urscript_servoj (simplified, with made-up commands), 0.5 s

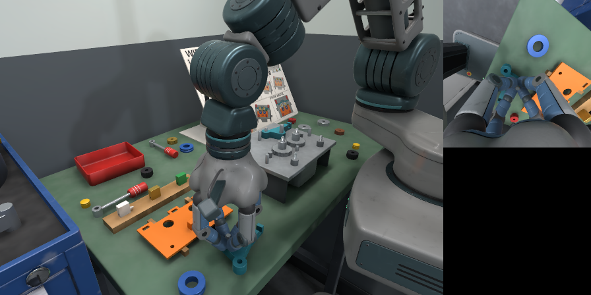R joints 45 -115 31 103 0 46 93, 316 253 35, 0 0 -100, 92 -40 0, 4, tips 0 -10 157, 11 0 157, 0 13 157, -11 0 157. Torso joints 573. Base. Camera 133 524 364, 52 -72 -45, -82 -58 -1
servoj([0.7928, -2.0030, 0.5428, 1.7997, -0.0007, 0.8004, 1.6207])
rq_move(249)
set_thumb([0.000, -0.010, 0.157])
set_index([0.011, 0.000, 0.157])
set_middle([0.000, 0.013, 0.157])
set_ring([-0.011, 0.000, 0.157])
set_torso([0.573])
set_base([0.000, 0.000, 0.0000])

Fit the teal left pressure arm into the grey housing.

servoj([0.8044, -1.9879, 0.4290, 1.8396, -0.0005, 0.8719, 1.4066])
rq_move(255)
set_thumb([0.000, 0.011, 0.144])
set_index([-0.021, 0.000, 0.134])
set_middle([0.000, -0.020, 0.134])
set_ring([0.018, 0.000, 0.135])
set_base([0.000, 0.000, -0.0001])
